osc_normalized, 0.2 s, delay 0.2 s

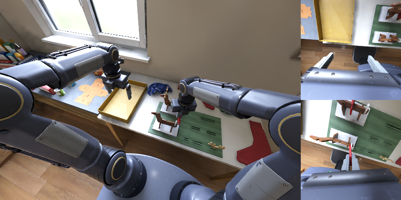R 399 -9 222, 0 0 -100, 41 -91 0, 6. L 358 320 315, 0 0 -100, 0 -100 0, 110. Base. Camera 44 28 746, 60 22 -77, 35 -94 0

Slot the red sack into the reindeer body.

[0.014, 0.122, -0.034, -0.004, 0.005, -0.221, 1.00, 0.000, 0.000, 0.000, 0.000, 0.000, 0.000, -1.00, 0.000, 0.000, 0.000]
